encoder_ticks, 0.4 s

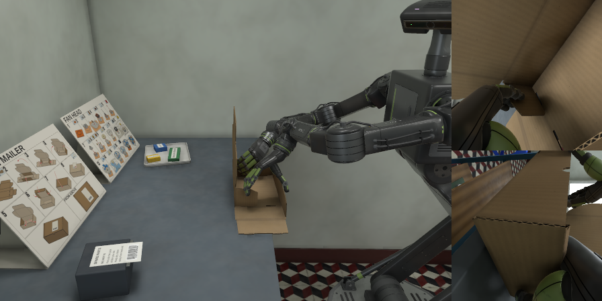R joints 45 42 -55 88 73 -33 -79, 605 -152 29, 75 1 -66, 0 100 1, 10, tips 13 33 123, 21 57 124, 4 58 125, -13 59 121, -28 59 109. L joints 82 13 -98 88 44 -98 74, 527 76 56, -8 43 -90, -99 -11 4, 96, tips 15 18 119, 23 -113 120, 1 -113 122, -13 -113 119, -28 -110 98. Torso joints 383. Base. Camera 610 1114 605, 5 -93 -36, -100 -4 -2
2565,2522,1422,3052,2883,1668,1152,10,13,33,123,21,57,124,4,58,125,-13,59,121,-28,59,109,2981,2193,931,3047,2549,936,2890,96,15,18,119,23,-113,120,1,-113,122,-13,-113,119,-28,-110,98,383,0,0,2048

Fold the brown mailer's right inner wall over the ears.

2546,2518,1416,3038,2882,1698,1121,25,16,26,124,21,66,125,4,66,125,-13,66,121,-28,69,109,2980,2190,931,3037,2555,939,2881,96,15,18,119,18,-109,121,7,-111,122,-13,-113,119,-28,-110,98,383,0,0,2048
